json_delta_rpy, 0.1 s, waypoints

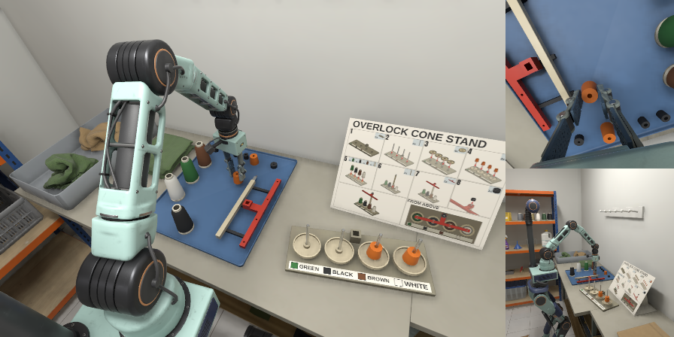R 555 23 62, 0 0 -100, 29 96 0, 32. Base. Camera -94 -318 757, 67 29 -68, 29 -95 -11

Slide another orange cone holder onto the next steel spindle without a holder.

{"arm": {"position": {"x": -27.9, "y": -51.4, "z": 38.1}, "rotation": {"roll": -0.1, "pitch": 0.1, "yaw": -0.2}, "grip": 0.19}, "base": {"forward": 0.0, "left": -0.3, "turn_left": 0.0}}
